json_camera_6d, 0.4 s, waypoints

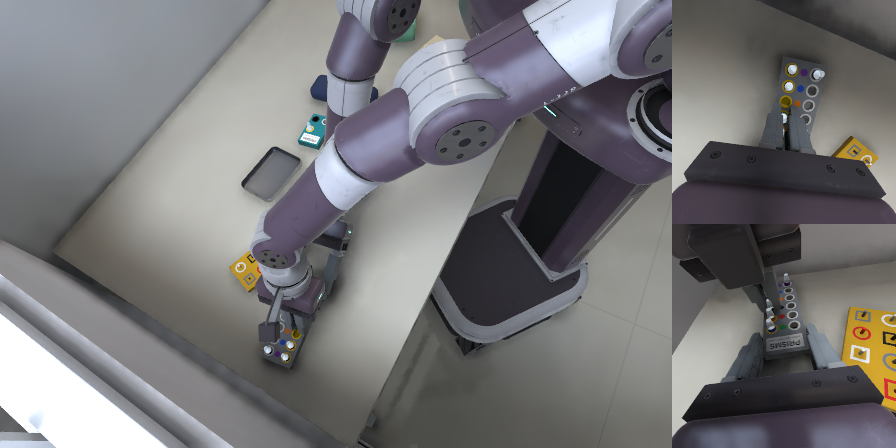R -50 105 757, -27 96 5, -91 -27 30, 60. L -64 166 714, 5 66 75, -92 -27 29, 10. Camera 722, -16 -46 -87
{"right": {"position": [-0.050, 0.105, 0.757], "rotation": [-0.306, -0.033, -0.951, -0.914, -0.269, 0.304], "gripper": 0.060}, "left": {"position": [-0.064, 0.166, 0.714], "rotation": [-0.397, 0.701, -0.593, -0.917, -0.270, 0.295], "gripper": 0.010}}

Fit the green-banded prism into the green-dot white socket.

{"right": {"position": [-0.047, 0.106, 0.762], "rotation": [-0.311, -0.017, -0.950, -0.914, -0.269, 0.304], "gripper": 0.050}, "left": {"position": [-0.066, 0.164, 0.709], "rotation": [-0.397, 0.701, -0.593, -0.917, -0.271, 0.294], "gripper": 0.009}}
